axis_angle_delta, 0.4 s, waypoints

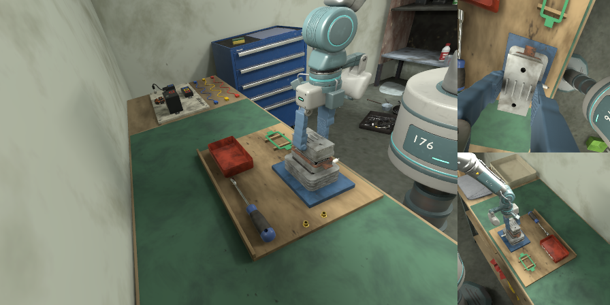R 474 -116 977, -1 0 -100, -99 10 1, 51. Base. Camera 862 238 1317, -29 -77 -57, -87 46 -16

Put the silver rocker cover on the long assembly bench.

position: 0.7 3.4 4.8; rotation: 0.07 -0.45 0.89 0.1; gripper: 4.0
base: 0.0 0.0 0.0
